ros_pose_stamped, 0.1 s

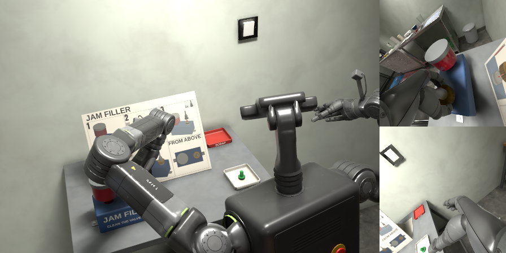R 350 -363 242, 57 67 -47, 63 -73 -27, 96, tips 15 -12 123, 21 106 124, 4 106 125, -13 107 122, -28 104 102. L 495 230 109, 0 0 -100, 32 -95 0, 46, tips 16 -16 124, 24 -76 125, 6 -77 125, -10 -43 56, -22 -42 51. Base. Camera -510 521 955, 77 -37 -53, -47 -88 -7
right_pose: {position: {x: 0.3497, y: -0.3635, z: 0.2420}, orientation: {x: -0.824, y: -0.236, z: -0.429, w: 0.285}}
right_gripper: {position: 0.0960}
right_thumb: {thumb_x: 0.0149, thumb_y: -0.0120, thumb_z: 0.1231}
right_index: {index_x: 0.0211, index_y: 0.1056, index_z: 0.1242}
right_middle: {middle_x: 0.0039, middle_y: 0.1063, middle_z: 0.1253}
right_ring: {ring_x: -0.0126, ring_y: 0.1067, ring_z: 0.1216}
right_little: {little_x: -0.0282, little_y: 0.1044, little_z: 0.1022}
left_pose: {position: {x: 0.4953, y: 0.2301, z: 0.1089}, orientation: {x: 0.987, y: 0.163, z: 0.001, w: 0.000}}
left_gripper: {position: 0.0461}
left_thumb: {thumb_x: 0.0163, thumb_y: -0.0155, thumb_z: 0.1243}
left_index: {index_x: 0.0243, index_y: -0.0764, index_z: 0.1253}
left_middle: {middle_x: 0.0064, middle_y: -0.0769, middle_z: 0.1253}
left_ring: {ring_x: -0.0104, ring_y: -0.0431, ring_z: 0.0557}
left_little: {little_x: -0.0220, little_y: -0.0419, little_z: 0.0507}
base: {forward: 0.0000, left: 0.0000, turn_left: 0.000}

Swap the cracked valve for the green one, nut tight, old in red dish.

right_pose: {position: {x: 0.3497, y: -0.3634, z: 0.2420}, orientation: {x: -0.824, y: -0.237, z: -0.430, w: 0.285}}
left_pose: {position: {x: 0.4948, y: 0.2299, z: 0.1092}, orientation: {x: 0.997, y: 0.080, z: 0.001, w: 0.000}}
left_gripper: {position: 0.0476}
left_thumb: {thumb_x: 0.0157, thumb_y: -0.0153, thumb_z: 0.1244}
left_index: {index_x: 0.0243, index_y: -0.0774, index_z: 0.1254}
left_middle: {middle_x: 0.0060, middle_y: -0.0770, middle_z: 0.1254}
left_ring: {ring_x: -0.0102, ring_y: -0.0428, ring_z: 0.0557}
left_little: {little_x: -0.0214, little_y: -0.0415, little_z: 0.0509}
base: {forward: 0.0001, left: 0.0001, turn_left: 0.000}
